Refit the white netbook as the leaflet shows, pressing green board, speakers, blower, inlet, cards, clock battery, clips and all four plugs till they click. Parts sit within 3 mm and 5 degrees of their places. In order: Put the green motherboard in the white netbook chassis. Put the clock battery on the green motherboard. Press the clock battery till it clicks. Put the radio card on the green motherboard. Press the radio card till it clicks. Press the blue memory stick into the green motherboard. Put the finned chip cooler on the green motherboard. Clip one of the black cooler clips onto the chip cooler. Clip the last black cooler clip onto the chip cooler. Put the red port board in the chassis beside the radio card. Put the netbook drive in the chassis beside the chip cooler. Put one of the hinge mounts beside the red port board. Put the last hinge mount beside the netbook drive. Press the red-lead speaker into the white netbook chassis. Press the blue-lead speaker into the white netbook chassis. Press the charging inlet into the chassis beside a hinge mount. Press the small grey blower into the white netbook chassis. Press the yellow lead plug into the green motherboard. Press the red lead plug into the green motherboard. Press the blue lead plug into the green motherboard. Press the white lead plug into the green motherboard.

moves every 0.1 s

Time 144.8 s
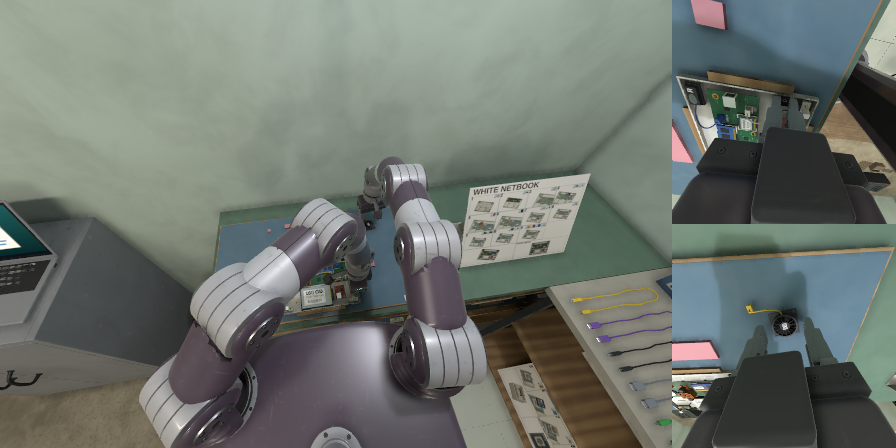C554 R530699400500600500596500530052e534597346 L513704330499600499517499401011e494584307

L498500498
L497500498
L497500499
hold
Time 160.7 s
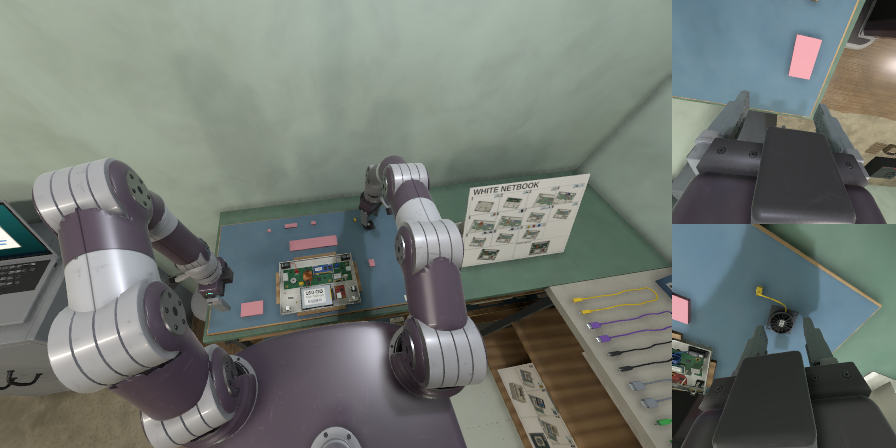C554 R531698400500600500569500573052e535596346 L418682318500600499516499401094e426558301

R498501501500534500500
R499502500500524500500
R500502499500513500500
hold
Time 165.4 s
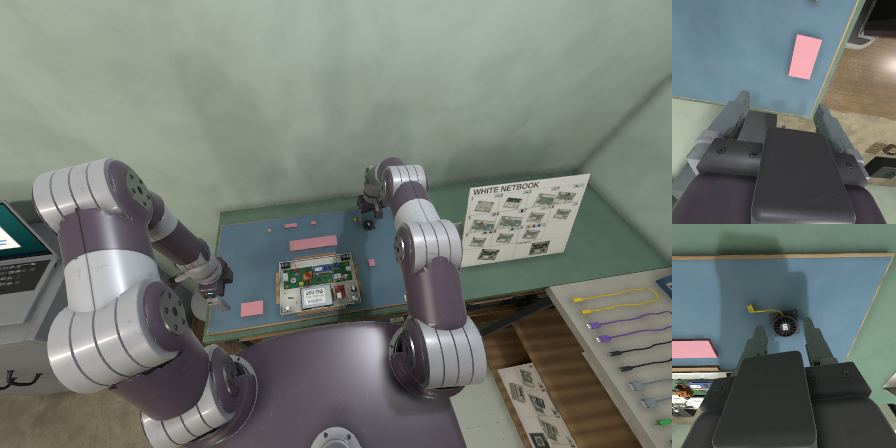C554 R530699400500600500594500533052e535598346 L418682318500600499516499401094e426558301

R500499499
hold
hold
hold
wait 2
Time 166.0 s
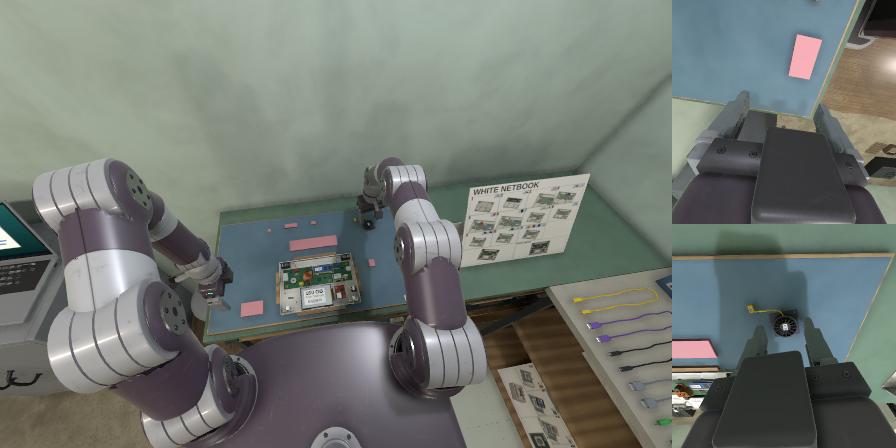C554 R530699400500600500594500533052e534598346 L418682318500600499516499401094e426558301

R501498499500495500500
R501496499500488500500
R502496498500476500500
R503496498500466500500
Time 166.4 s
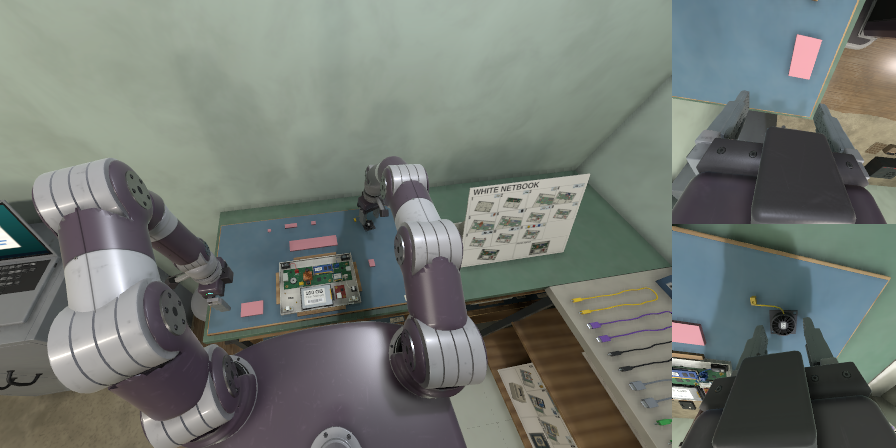C554 R530698400500600500582500557052e535597346 L418682318500600499516499401094e426558301

R503497498500458500500
R503498497500452500500
R503499497500449500500
R503499498500451500500
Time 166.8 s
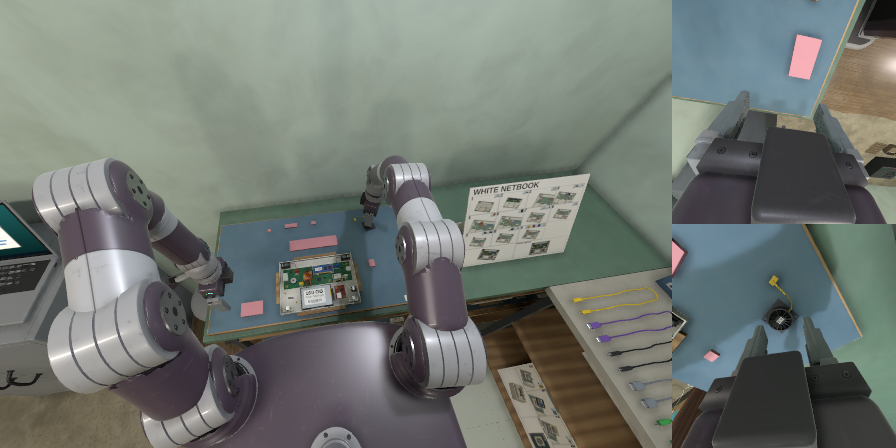C554 R531697400500600500525500597052e535596346 L418682318500600499516499401094e426558301

R503500498501453500500
R503501498501459500500
R502501498500470500500
R501502498500481500500
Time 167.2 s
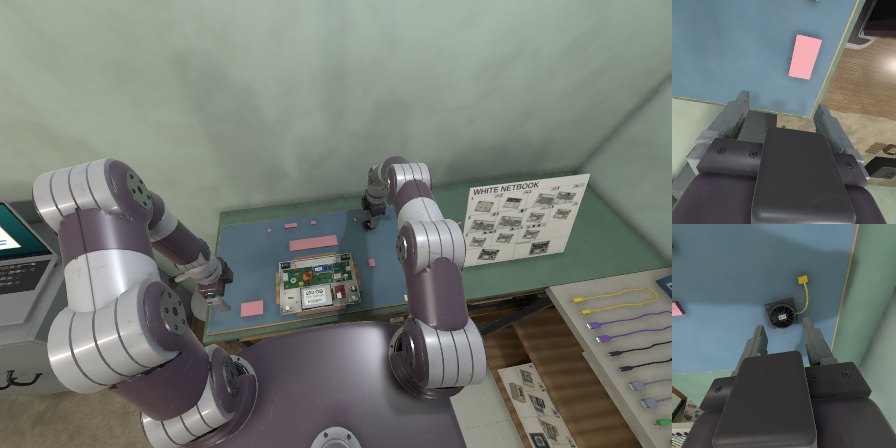C554 R532698399500600500472500596052e536596346 L418682318500600499516499401094e426558301

R501501499500491500500
hold
R500499499
R500500499
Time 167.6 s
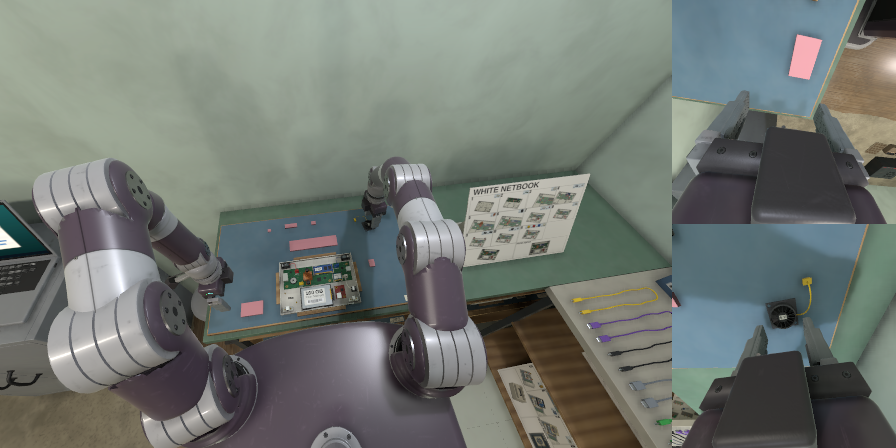C554 R532699399500600500467500594052e536597346 L418682318500600499516499401094e426558301

hold
hold
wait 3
R500497499500502500500
R500496499500507500500
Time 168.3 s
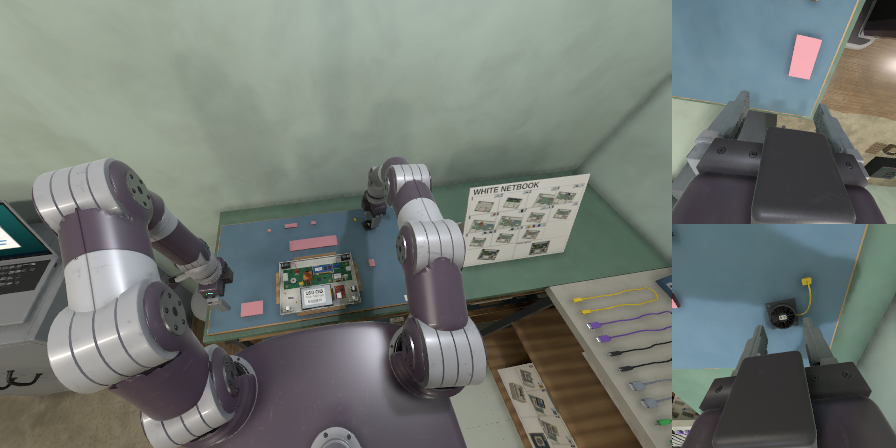C554 R532699399500600500468500595052e536597346 L418682318500600499516499401094e426558301

R499496499500516500500
R498496500500527500500
R498497500500538500500
R497499500500545500500
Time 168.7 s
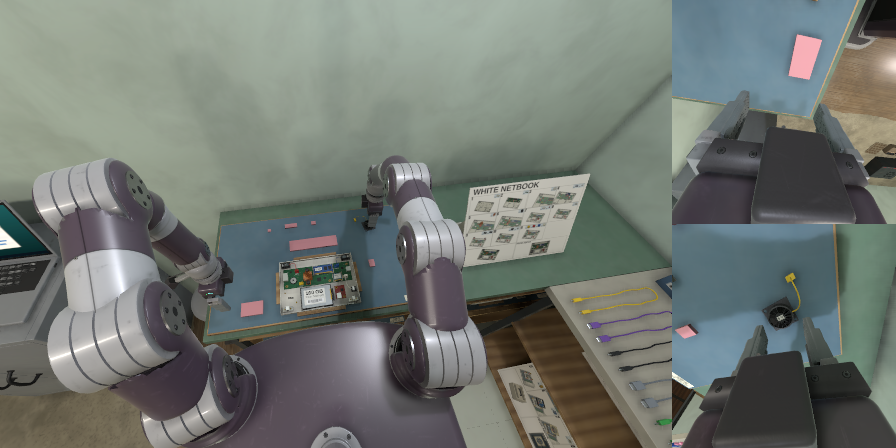C554 R532697400500600500507500600052e536596346 L418682318500600499516499401094e426558301

R497499500500549500500
R497499501500550500500
R497499501500548500500
R497500500500545500500
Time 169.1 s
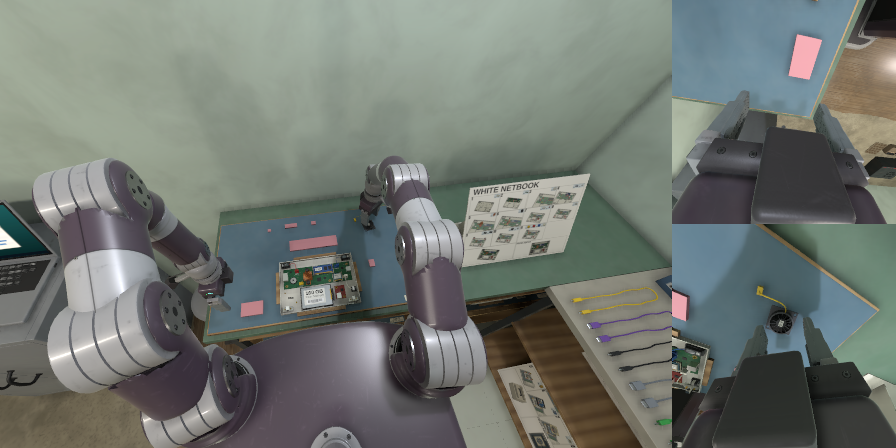C554 R530697400500600500572500569052e535597346 L418682318500600499516499401094e426558301

R498501499500536500500
R499502499500527500500
R500502499500515500500
R500501499500505500500
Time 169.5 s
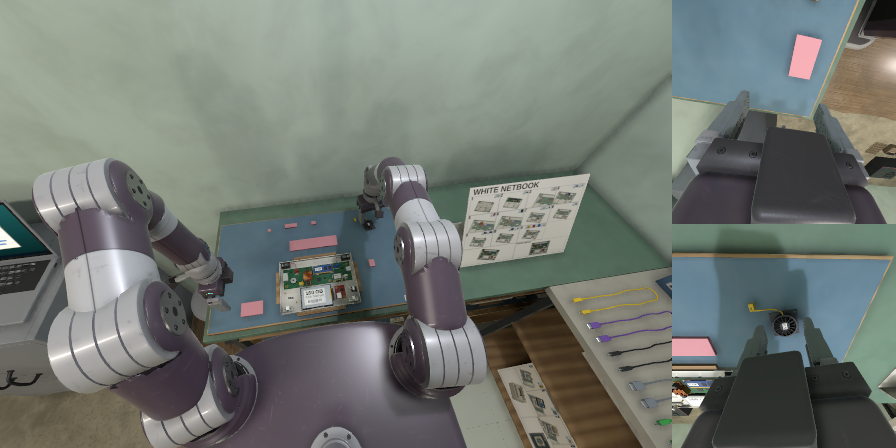C554 R530698400500600500594500534052e534598346 L418682318500600499516499401094e426558301

hold
hold
hold
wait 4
R501498499500495500500
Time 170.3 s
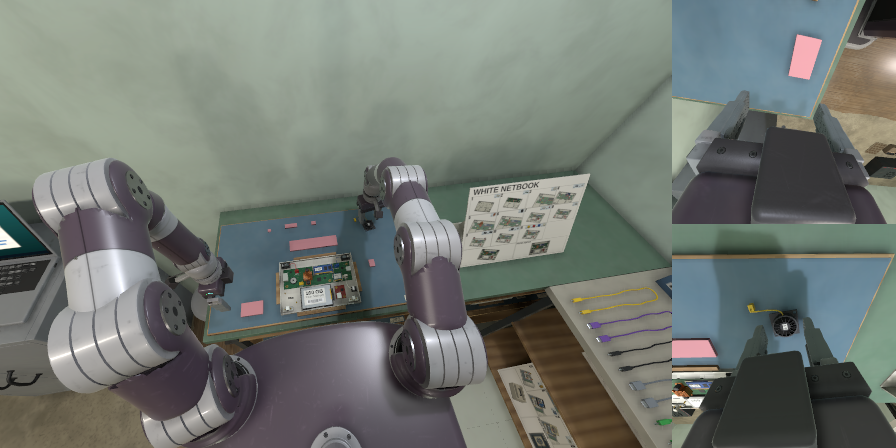C554 R530699400500600500594500534052e534598346 L418682318500600499516499401094e426558301

R501497499500488500500
R502496499500477500500
R502496498500466500500
R503497497500457500500
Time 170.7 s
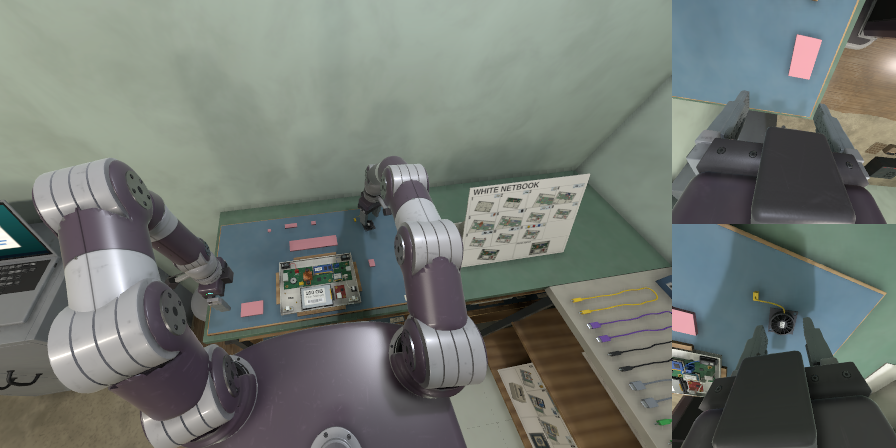C554 R530697400500600500573500569052e535597346 L418682318500600499516499401094e426558301

R503499497500452500500
R503499498500450500500
R503499498501450500500
R503500498501453500500
